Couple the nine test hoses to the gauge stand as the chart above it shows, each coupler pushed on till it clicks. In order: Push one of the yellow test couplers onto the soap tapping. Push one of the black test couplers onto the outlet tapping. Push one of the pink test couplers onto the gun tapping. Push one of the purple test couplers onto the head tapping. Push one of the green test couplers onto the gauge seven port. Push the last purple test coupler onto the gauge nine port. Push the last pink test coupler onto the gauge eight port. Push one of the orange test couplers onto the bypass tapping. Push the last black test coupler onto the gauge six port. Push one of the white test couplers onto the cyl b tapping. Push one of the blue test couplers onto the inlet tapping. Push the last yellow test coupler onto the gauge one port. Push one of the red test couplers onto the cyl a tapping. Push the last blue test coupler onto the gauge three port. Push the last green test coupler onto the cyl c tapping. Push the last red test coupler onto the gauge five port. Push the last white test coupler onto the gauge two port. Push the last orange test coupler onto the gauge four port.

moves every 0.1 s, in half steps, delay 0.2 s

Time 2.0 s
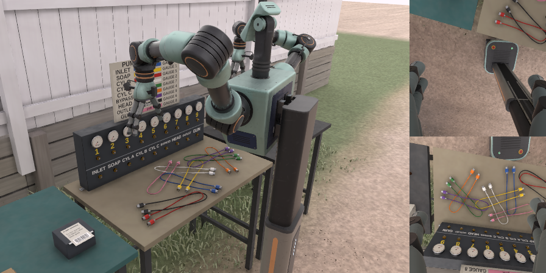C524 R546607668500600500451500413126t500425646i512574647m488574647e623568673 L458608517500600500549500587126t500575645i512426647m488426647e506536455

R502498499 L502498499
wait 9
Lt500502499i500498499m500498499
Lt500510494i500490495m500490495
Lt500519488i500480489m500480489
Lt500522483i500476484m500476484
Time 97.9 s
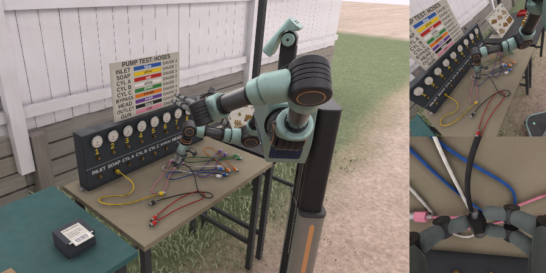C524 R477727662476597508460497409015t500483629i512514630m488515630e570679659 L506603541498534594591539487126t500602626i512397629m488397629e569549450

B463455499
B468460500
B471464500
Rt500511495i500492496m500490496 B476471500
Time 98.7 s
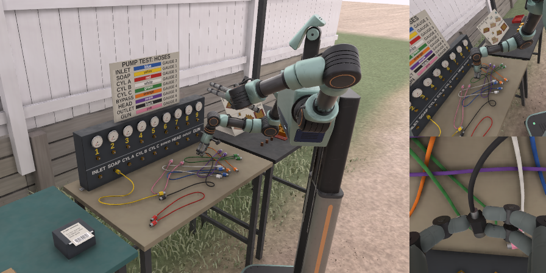C524 R506727696476597508459497409014t500483630i512513630m488515630e599679693 L536603576498534594591540487126t500602626i512397629m488397629e598548484

Rm500489494
hold
hold
hold
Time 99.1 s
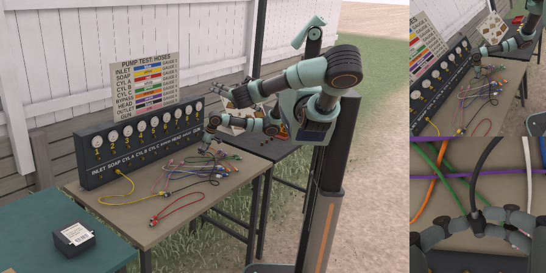C524 R507727698476597508459497409014t500483629i512513630m488515630e601679695 L536603577498534594591540487126t500602626i512397629m488397629e599549486

hold
hold
hold
hold
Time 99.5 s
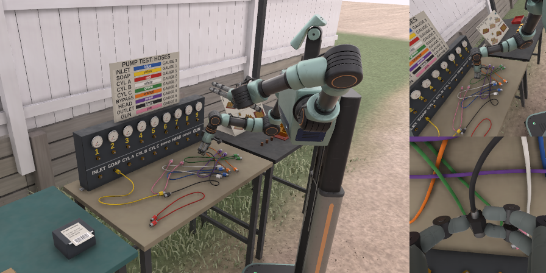C524 R508727698476597508459497409014t500483629i512513630m488515630e601679695 L537603577499534594591540487126t500602626i512397629m488397629e599549485

R501498502
R499498518500504500500
R494498538501510502500t500511494i500492496m500490495
R487496564501520502500t500509495i500493497m500491496
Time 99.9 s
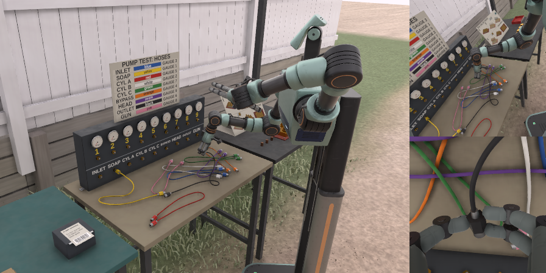C524 R507727698476597508459497409014t500483629i512513630m488515630e601679695 L536603576499534594591539487126t500602626i512397629m488397629e599549486

R482496583503530500500
R476498601504540502500
R470498603504542502500t500510494i500492496m500491495
R462502591504536502500t500511494m500490495
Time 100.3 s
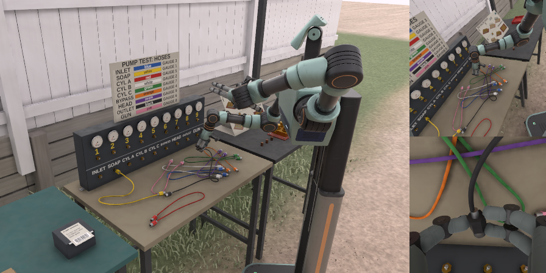C524 R505727711477596513447498415015t500483629i512514630m488515630e598675701 L537603577499534594591540487126t500602626i512397629m488397629e599549485

R454504574504526502500t500512493i500490495m500489494
R460506547503512500500t500514492i500489494m500488493
R471502528
R486500511t500515492i500488494m500487493
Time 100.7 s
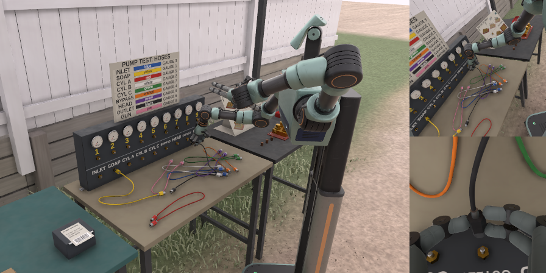C524 R496728730480596520427499432014t500483629i512513630m488515630e586670703 L536603577498534594591540487126t500602626i512397629m488397629e599549485

R497498502t500513493i500490495m500488494
Rt500510494i500492496m500490495
hold
hold
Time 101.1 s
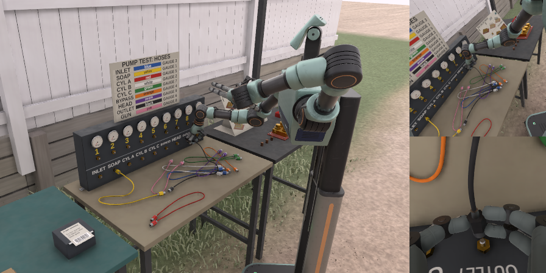C524 R492729734481596521426500433014t500483629i512513630m488515630e581669702 L536603577499534594591540487126t500602626i512397629m488397629e600549485

hold
hold
R502498499
hold
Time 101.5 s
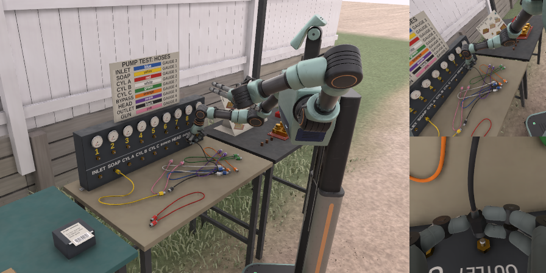C524 R492729734481596521426500433014t500483629i512513630m488515630e581669702 L536603577499534594591540487126t500602626i512397629m488397629e600549485

hold
hold
R502498499
hold
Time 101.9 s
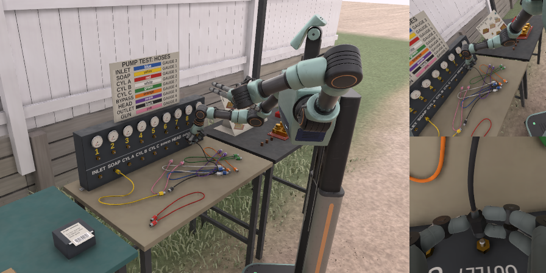C524 R492729734481596521426500433014t500483629i512513630m488515630e581669702 L537603577499534594591540487126t500602626i512397629m488397629e600549485

R497496502
R493496508
R490496510
R489498512
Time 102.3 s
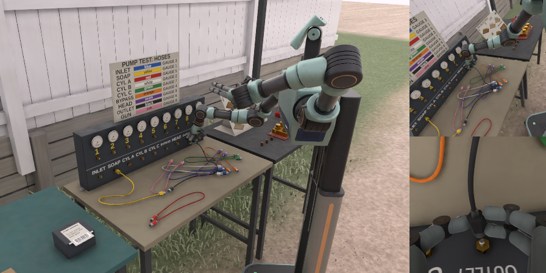C524 R492729734481596521426500433014t500483629i512513630m488515630e580669702 L537603577499534594591540487126t500602626i512397629m488397629e600549485

R487498510
R490496510
R492496509
R492496509
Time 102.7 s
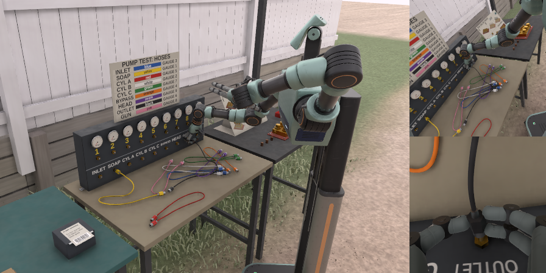C524 R489729737481596521426500433014t500483629i512513630m488515630e577667702 L536603577499534594591540487126t500602626i512397629m488397629e600549485

R489498512t500513493i500491496m500489495
R486498514t500514492i500490495m500488494
R486496514t500515491i500489494m500487494
R485496517
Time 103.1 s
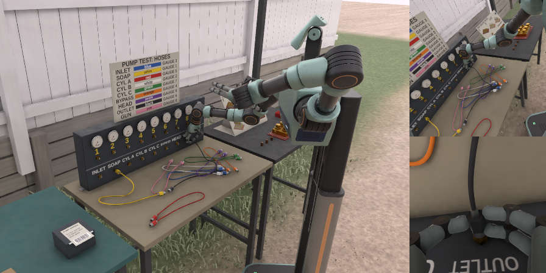C524 R487729738481596521426500433014t500483629i512513630m488514630e574666701 L537603576499534594591540487126t500602626i512397629m488397629e600549485

R485496517t500515492
Ri500488494
R496498508
R502498503
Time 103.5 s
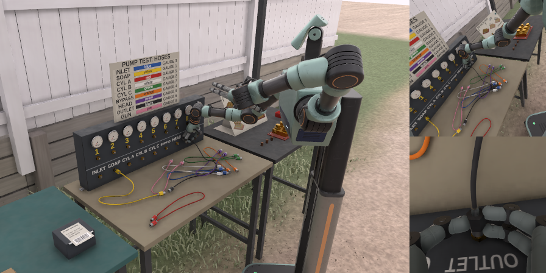C524 R486728739481596521426500433012t500484628i512513630m488513629e571665701 L537603576499534594591540487126t500602626i512397629m488397629e599548486

R507498499
R511500494
R511500494
R511500494
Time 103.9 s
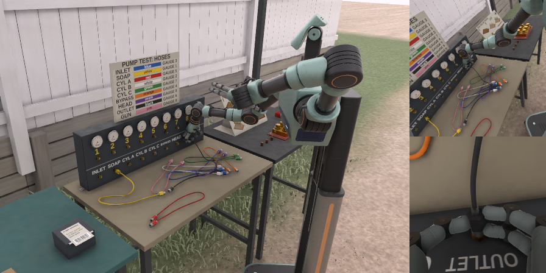C524 R486728739480596522426500433012t500484629i512513630m488513630e573666701 L536603577499534594591539487126t500602626i512397629m488397629e599548486

hold
hold
R503496498500500500500
hold
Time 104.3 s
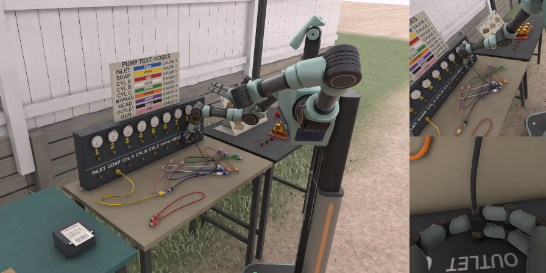C524 R486728739480596522426500433012t500484629i512513630m488514630e574666702 L536603577499534594591539487126t500602626i512397629m488397629e600549485

hold
hold
R502496499
hold
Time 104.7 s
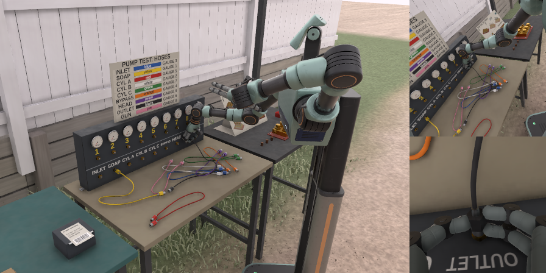C524 R486728739480596522426500433012t500484629i512514630m488514630e574666701 L536603577499534594591540487126t500602626i512397629m488397629e600549485

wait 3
Rt500508496i500493497m500493497
Rt500501500i500499500m500499500
Rt500499500i500501500m500501500
Rt500498500i500502500m500503500
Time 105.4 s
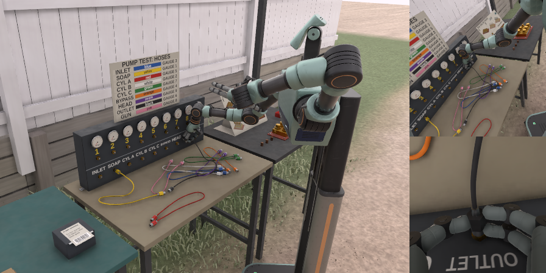C524 R486728739480596521426500433013t500484629i512514630m488513630e574666701 L536603577499534594591540487126t500602626i512397629m488397629e600549485

Rt500497499i500503499m500504500
Rt500494499i500507499m500507500
hold
Rt500497500i500504500
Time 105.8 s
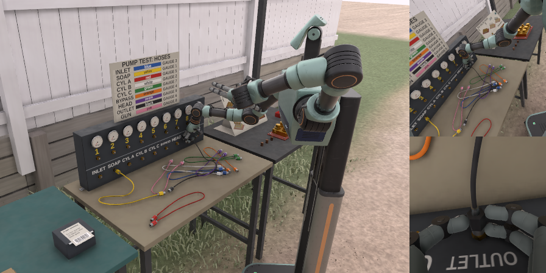C524 R486728739480596522426500433018t500481630i512516631m488516631e574666701 L537603577499534594591540487126t500602626i512397629m488397629e600549485

hold
hold
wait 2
R518486488
R532472470500504500500
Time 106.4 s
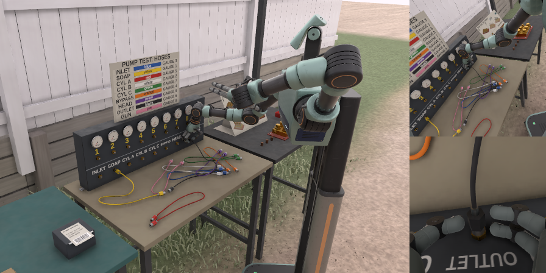C524 R486728739480596522426500433028t500476629i512522630m488522631e573666701 L536603577499534594591540487126t500602626i512397629m488397629e600549485

R528454445497518500500
R512444422497536500500
R489462409497554500500
R471488403496568501500
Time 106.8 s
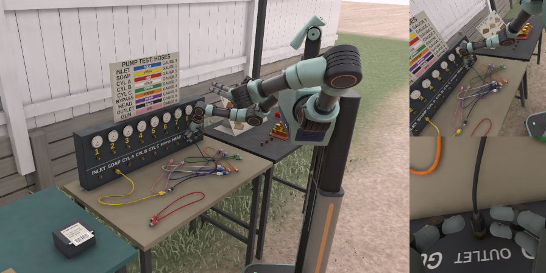C524 R490723733481596522423499437028t500476629i512522630m488522631e579668702 L537603577499534594591540487126t500602626i512397629m488397629e600549485

R465508408494574502500
R470516417497574502500
R472520420498574504500
R472522420498572504500
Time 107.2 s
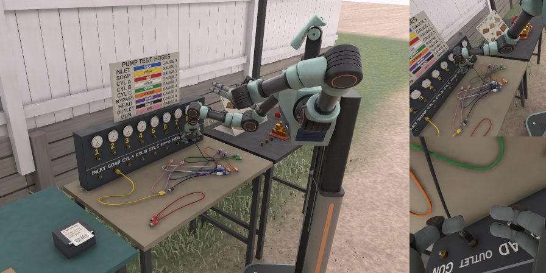C524 R486719713491596525403497478028t500476629i512522630m488522631e570671687 L536603576499534594591539487126t500602626i512397629m488397629e599548486

R471524416498566504500
R469524412498560504500
R476520427498544504500
R484512451500524503500
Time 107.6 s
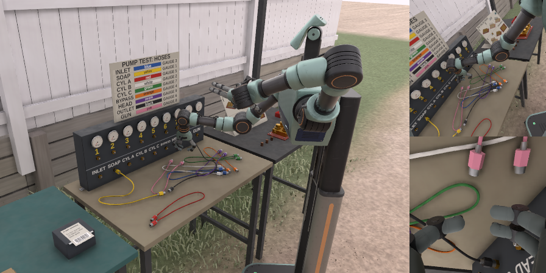C524 R480724696503597526405495530028t500476629i512522630m488522631e557667672 L537603577499534594591540487126t500602626i512397629m488397629e600549485

R494506477500510503500
hold
R504498502
hold
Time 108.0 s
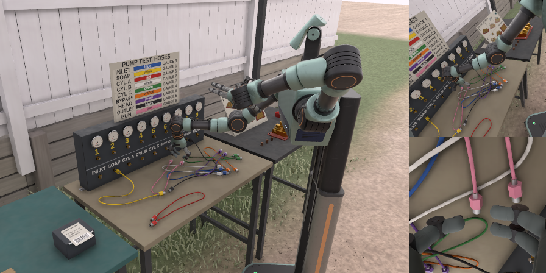C524 R475728684507597524414494550028t500476629i512522630m488522631e551663665 L536603576499534594591539487126t500602626i512397629m488397629e600549485

hold
hold
R501498502
hold
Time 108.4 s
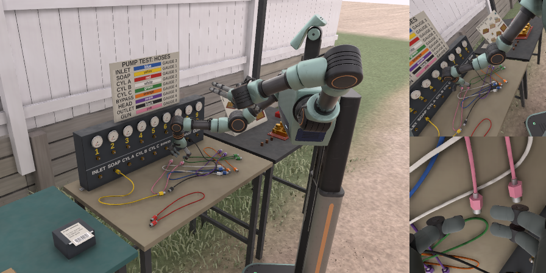C524 R476728684506597524414493550028t500476629i512522630m488522631e551663665 L537603577499534594591540487126t500602626i512397629m488397629e600549485

hold
R501498502
hold
hold
R504506505498500501500
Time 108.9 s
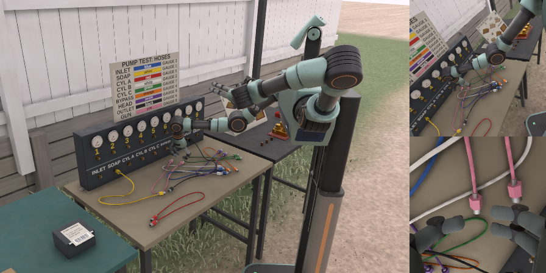C524 R475728684506597524414493550028t500476629i512522630m488522631e551663665 L537603577499534594591540487126t500602626i512397629m488397629e600549485

R503516508495498504500
R506530511491498505500
R507538512489498506500
R505540509491498505500
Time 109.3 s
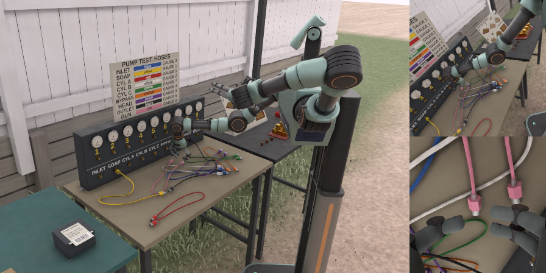C524 R475730685505597523414493550028t500476629i512522630m488522631e552663666 L536603576499534594591540487126t500602626i512397629m488397629e600549485

R502538503
R501528502
R503518500
hold
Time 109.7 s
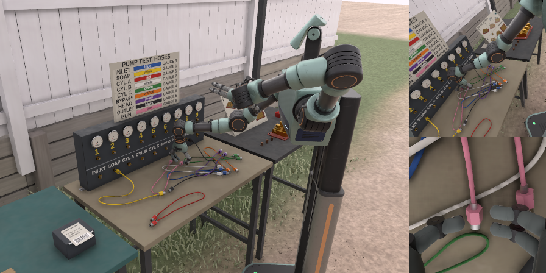C524 R476738687502599517413494549028t500476629i512522630m488522631e552663669 L537603577499534594591540487126t500602626i512397629m488397629e600549485

R502500499
Rt500505500i500496500m500496500
R503498500t500506500i500495500m500495500
Rm500495500
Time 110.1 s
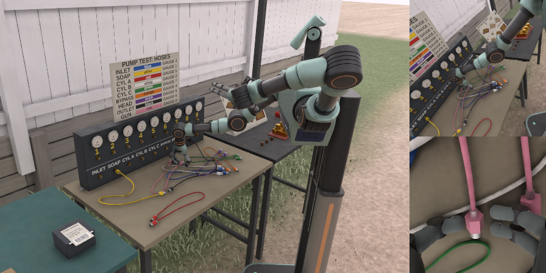C524 R476741687502599517413493549028t500476629i512522630m488522631e551662668 L536603577499534594591540487126t500602626i512397629m488397629e600549485

Rt500504500i500495500m500495500
Ri500495500m500495500
Rt500498500i500500501m500499500
Rt500505497i500495498m500495498
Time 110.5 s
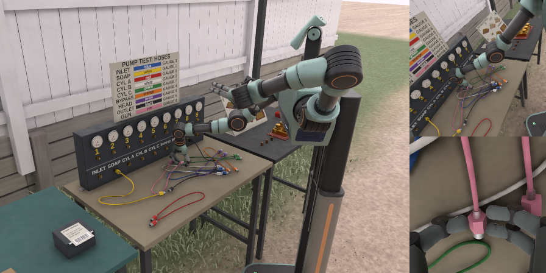C524 R476741687502599517413493549018t500482630i512516631m488516631e551662668 L537603576499534594591540487126t500602626i512397629m488397629e600549485

Rt500512493i500490495m500490495
Rt500516491i500487493m500487493
hold
Rm500488494
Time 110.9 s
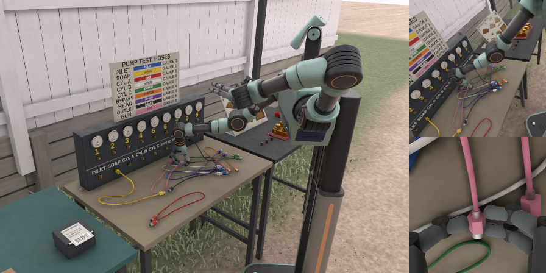C524 R476741687502599517413493549015t500482629i512515630m488514630e551662668 L536603577499534594591540487126t500602626i512397629m488397629e600549485

Rt500514492i500488494
Rm500487494
R503494500
R502478499499498496500
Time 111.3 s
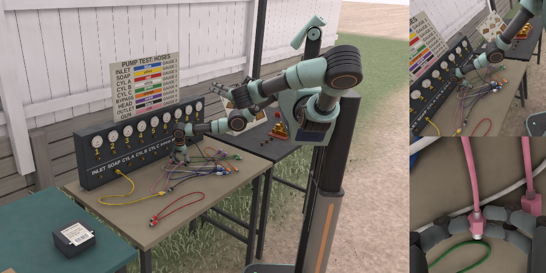C524 R476741687502599517413493549014t500484628i512514630m488514630e551662668 L536603577499534594591540487126t500602626i512397629m488397629e600549485

R502456496495498491500
R502424486492496486500
R503404475486490483500
R502390458482482487500
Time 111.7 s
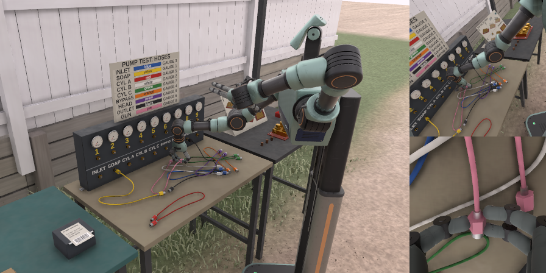C524 R476735686506599515412498548013t500483629i512514630m488513630e550661669 L536603577499534594591540487126t500602626i512397629m488397629e600549485

R503394446479476496500
R503416449482476512500
R503438459487478526500
R503438459486472537500
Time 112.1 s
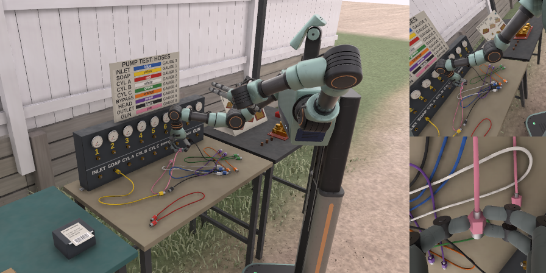C524 R476713676510599504407508535013t500483629i512514630m488513630e549660668 L536603577499534594591539487126t500602626i512397629m488397629e600549485

R503426452485466542500
R504412443485460545500
R503400436485454545500
R503390439488450543500
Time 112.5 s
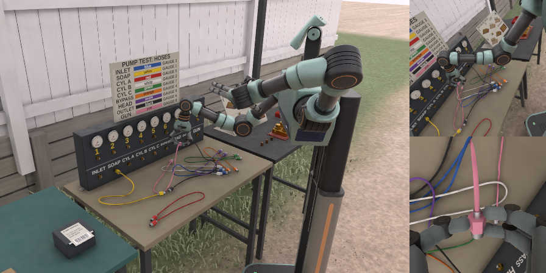C524 R475699666482598493402484514013t500483629i512514630m488513630e559669667 L537603577499534594591540487126t500602626i512397629m488397629e600549485

R502384448492448542500
R502382458495448542500
R501382466501450543500
R501360466506442549500
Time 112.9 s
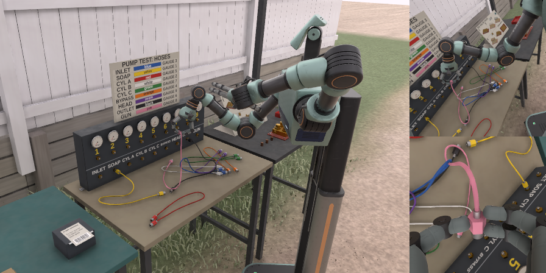C524 R475675653458587476414453481013t500483629i512514630m488513630e563673667 L536603576499534594591540487126t500602626i512397629m488397629e600549485

R502322458513430561500
R504368469510450545500
R503492498500496503500
R502514506499504496500
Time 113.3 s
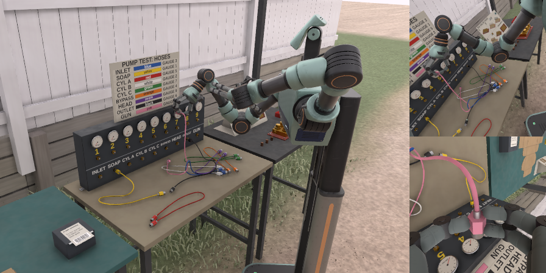C524 R474643645442570458454429446013t500483629i512514630m488513630e557667671 L536603577499534594591540487126t500602626i512397629m488397629e600549485

R503412488511472530500
R504380482514462540500
R504462492503486513500
R503476498502492509500
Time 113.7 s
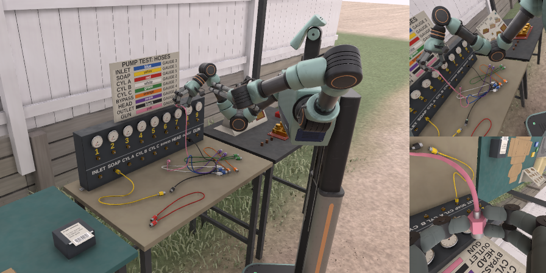C524 R474633643439565454470428438013t500483629i512514630m488513630e554664672 L536603577499534594591539487126t500602626i512397629m488397629e600549485

R503378498518470542500
R503362498522466547500
R504464499506490511500
R502484499501496504500
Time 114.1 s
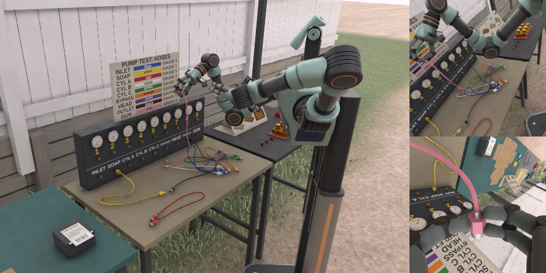C524 R474615642434556450496430429013t500483629i512514630m488513630e548657675 L536603577499534594591540487126t500602626i512397629m488397629e600549485

R503366500521476542500
R506338501524470550500
R506468501506492511500
R503518500496504495500
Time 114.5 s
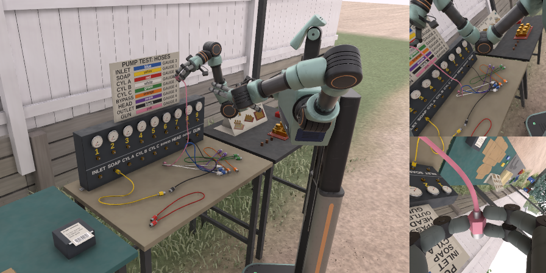C524 R474597642430548446518439423013t500483629i512514630m488513630e541647677 L536603577499534594591540487126t500602626i512397629m488397629e600549485

R501412502509490524500
R502294503522476557500
R507288502517478563500
R509340498502488554500
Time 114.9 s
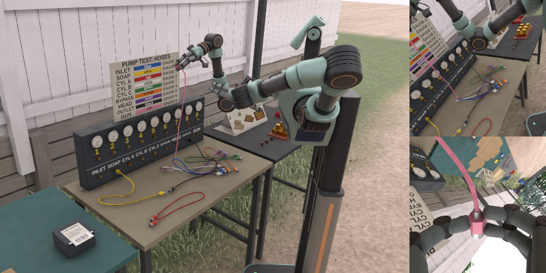C524 R474583642428541444531447421013t500483629i512514630m488513630e538640677 L536603577499534594591540487126t500602626i512397629m488397629e600549485

R506382501495494542500
R504414502494498531500
R502452503496500518500
R501486502498500507500
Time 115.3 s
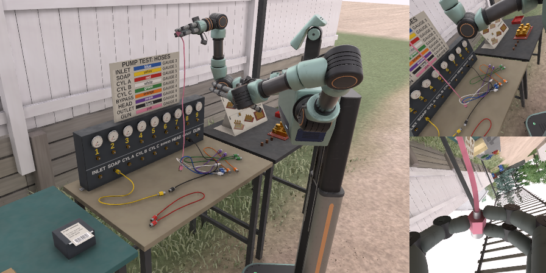C524 R475550641423517439554465423013t500483629i512514630m488513630e532620679 L537603576499534594591540487126t500602626i512397629m488397629e600549485

hold
hold
hold
hold
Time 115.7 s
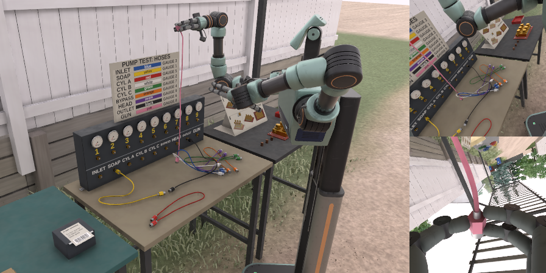C524 R474547641422512438555467424013t500483629i512514630m488513630e532618679 L536603577499534594591539487126t500602626i512397629m488397629e600549485

R506498501
R507498502
hold
hold
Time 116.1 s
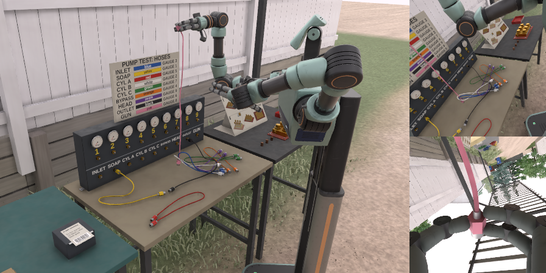C524 R475546641422511439555467424013t500483629i512514630m488513630e532618679 L536603577499534594591540487126t500602626i512397629m488397629e600549485

R503498500
hold
hold
hold
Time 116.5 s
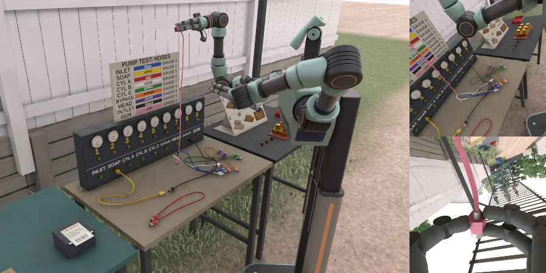C524 R475547642422512439555467424013t500483629i512514630m488513630e532618679 L536603577499534594591540487126t500602626i512397629m488397629e600549485

hold
hold
hold
hold
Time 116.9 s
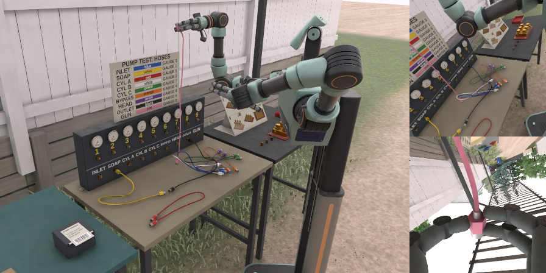C524 R475547641422512439555467424013t500483629i512514630m488513630e532618679 L536603577499534594591540487126t500602626i512397629m488397629e600549485

hold
hold
R507498477497494500500
R512498447497486500500
